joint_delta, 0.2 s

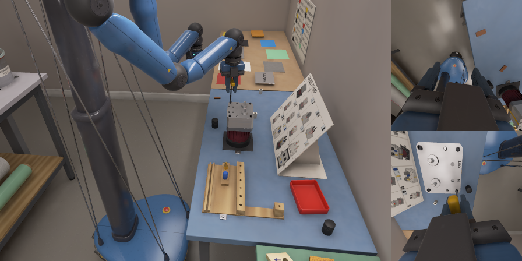R joints -50 35 73 -1 -108 128, 432 205 1066, 0 -1 -100, -98 -21 0, 19. L joints 62 -1 112 0 -111 0, 239 516 1003, 0 0 -100, 88 -47 0, 77. Torso joints 845. Base. Camera 430 -914 1650, -12 80 -59, 99 12 -3

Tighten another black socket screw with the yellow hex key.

R503504492508500769481 L500501499500500500500 B500500500
